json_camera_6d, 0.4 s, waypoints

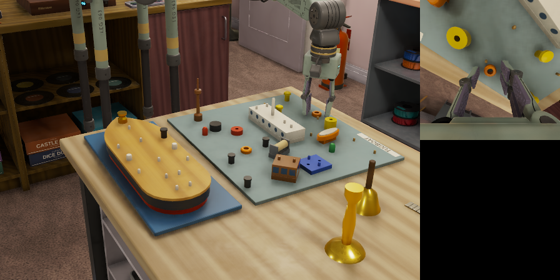R 283 -85 1378, 0 89 46, -91 -19 36, 43. Base. Camera 587, 0 -89 -46
{"arm": {"position": [0.283, -0.085, 1.378], "rotation": [-0.404, 0.419, -0.813, -0.915, -0.187, 0.359], "gripper": 0.043}, "base": [0.000, 0.000, 0.000]}

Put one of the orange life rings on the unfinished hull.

{"arm": {"position": [0.282, -0.082, 1.379], "rotation": [-0.404, 0.419, -0.813, -0.915, -0.186, 0.359], "gripper": 0.015}, "base": [0.000, 0.000, 0.000]}
